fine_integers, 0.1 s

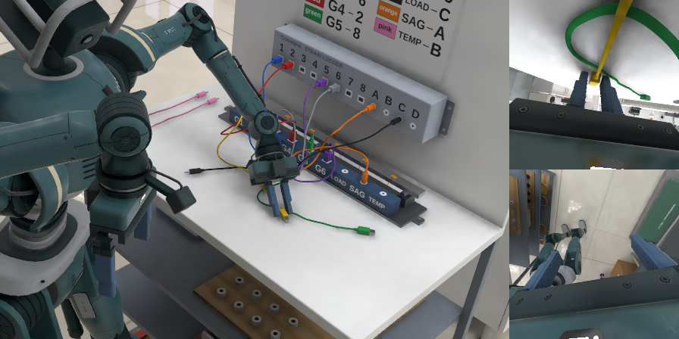R 312 -366 412, 0 0 -100, 0 -100 0, 110. L 417 329 16, 43 -60 -68, 82 58 1, 21. Base. Camera 611 -1077 1090, -16 81 -56, 97 25 8
31157,-36586,41171,31413,18,4,11000,41684,32894,1574,10920,20907,-4624,2082,0,0,0

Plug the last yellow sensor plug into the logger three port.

31158,-36587,41171,31413,18,4,11000,41782,32916,1572,10921,20907,-4623,0,8,-7,1
